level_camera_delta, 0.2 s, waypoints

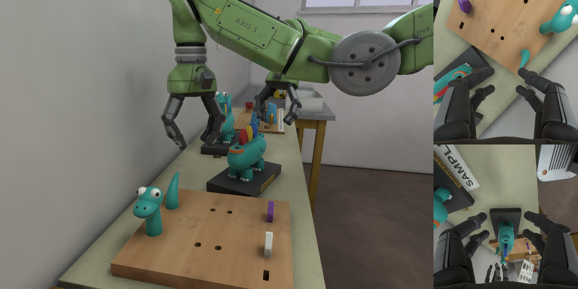R 170 186 786, -20 92 -32, 85 0 -53, 64, tips 18 -40 146, 18 40 147, -18 40 147, -18 -40 146. L -45 174 538, 2 100 -3, -93 1 -37, 40, tips 18 28 146, 18 -28 146, -18 -28 146, -18 28 147. Base. Camera 299, 0 33 95, 100 -1 0

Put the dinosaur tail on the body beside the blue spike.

R500500500500500500499t500500500i500500500m500500500r500500500 L480513481502535501499t500500500i500500500m500500500r500500500
